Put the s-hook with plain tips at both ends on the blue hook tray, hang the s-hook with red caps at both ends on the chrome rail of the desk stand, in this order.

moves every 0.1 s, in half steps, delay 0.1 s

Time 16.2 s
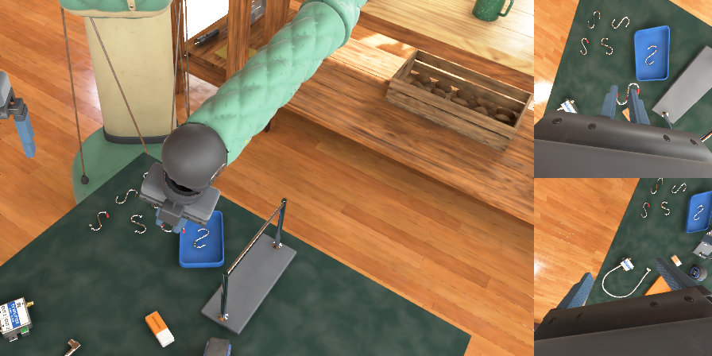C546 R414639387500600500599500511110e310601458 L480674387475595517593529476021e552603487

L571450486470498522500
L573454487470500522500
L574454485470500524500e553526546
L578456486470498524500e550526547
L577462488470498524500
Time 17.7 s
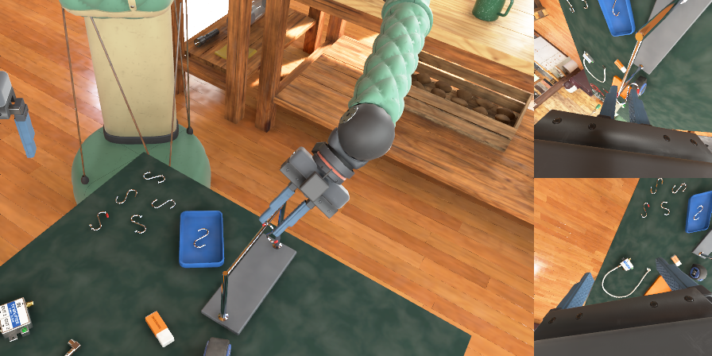C546 R414639387500600500599500511110e309601458 L519667381436568464575547454021e590621524

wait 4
L495496503
L493494502
hold
hold
hold
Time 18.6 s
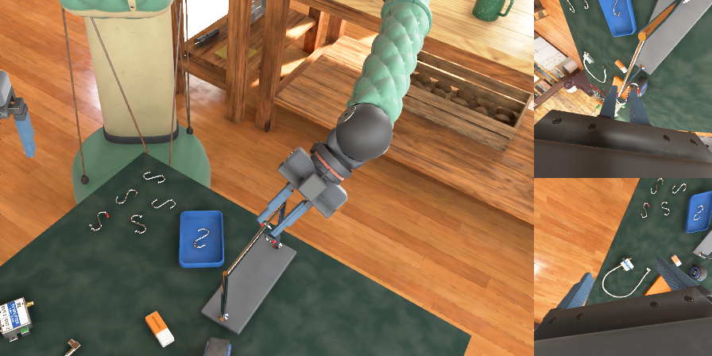C546 R414639387500600500599500511110e309601458 L518666381436568464575547454021e589621524

L497502503
L494508505
L490518505
L487524507
L485524508
L487522509e488512484
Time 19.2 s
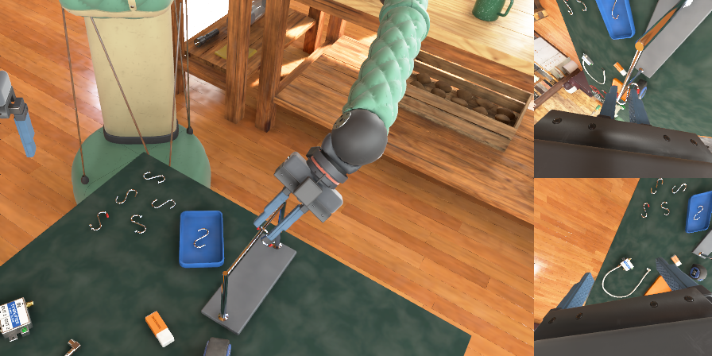C546 R414639387500600500599500511110e309601458 L517671382436568464575547454021e589623524

L489518509
L491514508
L494508505
L497504503500500500518
hold
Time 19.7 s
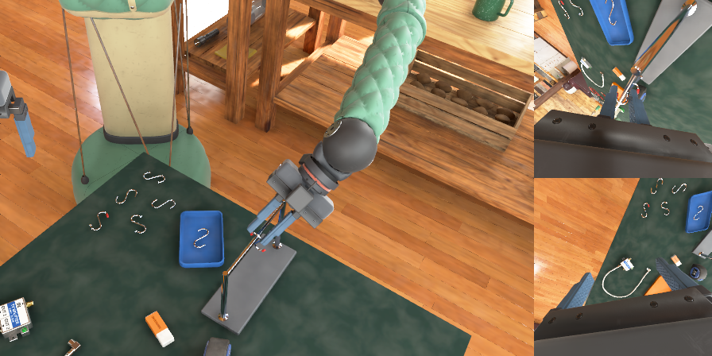C546 R414639387500600500599500511110e309601458 L515676383436568464575547454021e589624524

hold
hold
hold
hold
hold
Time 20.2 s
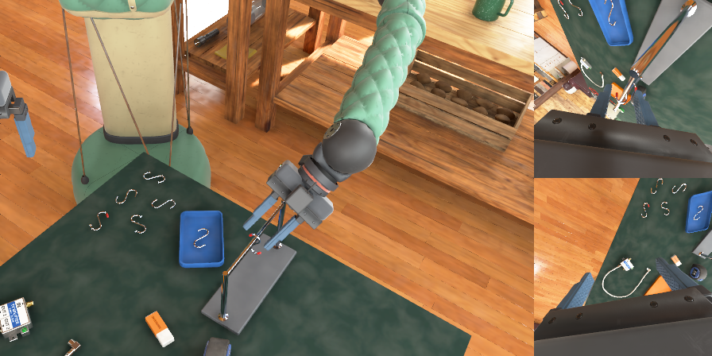C546 R414639387500600500599500511110e309601458 L515676383436568464575547454039e589624524

hold
hold
hold
hold
L501492503
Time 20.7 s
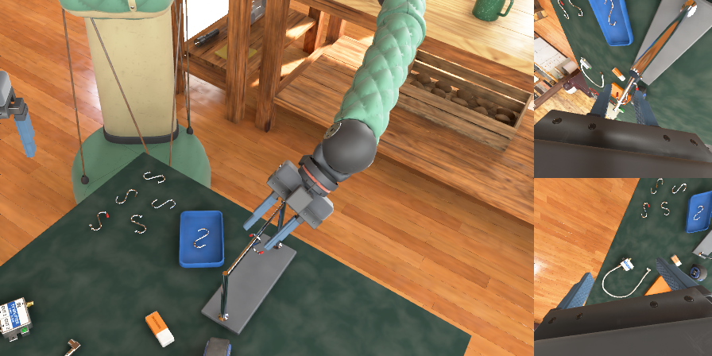C546 R414639387500600500599500511110e309601458 L515676383436568464575547454039e589624524

L504484499500500500503
L508470496501500498500
L508458494502500494519
L510440495505500489500
Re517506493 L509428497510500482526e477452466
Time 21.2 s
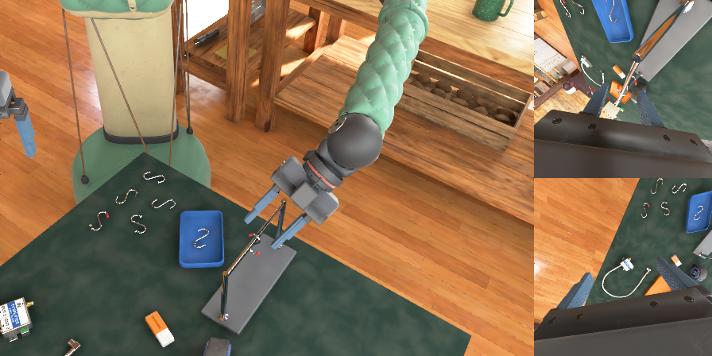C546 R414639387500600500599500511110e309601458 L517670382438570465577545454058e589620523

L507416498514500475500e469434457
L504410499518500470525e462428448
L502416501516500469500e458434447
L502430501515500473507e458442453
L502450501511500478500e462462459
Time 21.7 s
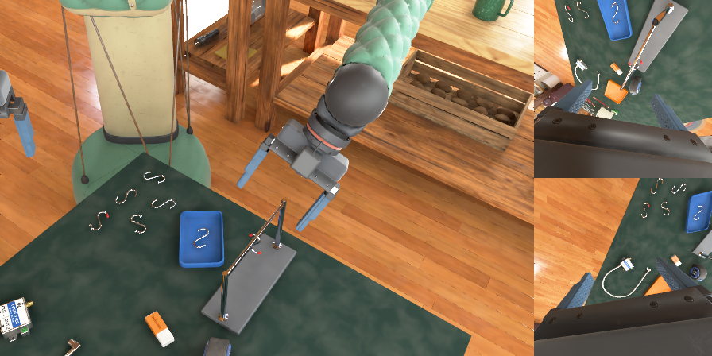C546 R414639387500600500599500511110e309602458 L519650381455586475585532459110e583602516

L500464500507500485500
L499482504
L497492503
hold
hold
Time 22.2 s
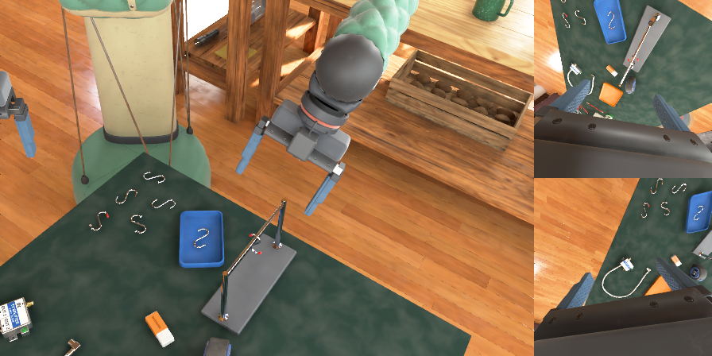C546 R414639387500600500599500511110e310601458 L519644381463590479588527461110e581598514

hold
hold
hold
hold
hold
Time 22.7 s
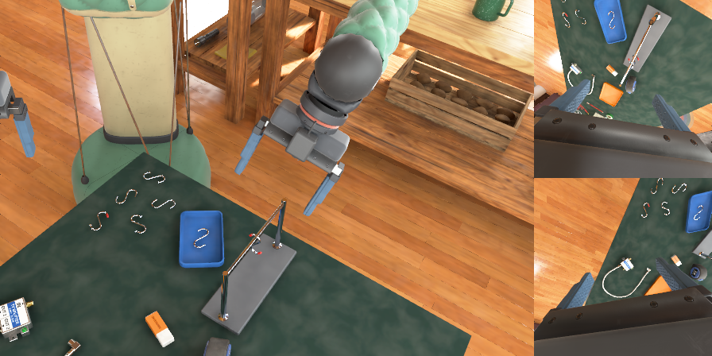C546 R414639387500600500599500511110e309601458 L519644381463590479588527461110e581598514

hold
hold
hold
hold
hold
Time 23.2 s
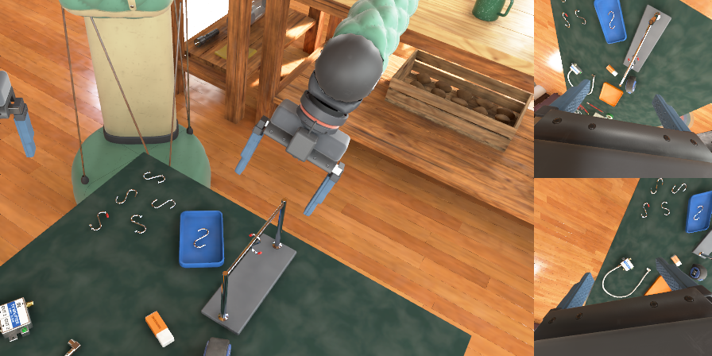C546 R414639387500600500599500511110e309601458 L519644381463590479588527461110e581598514

done
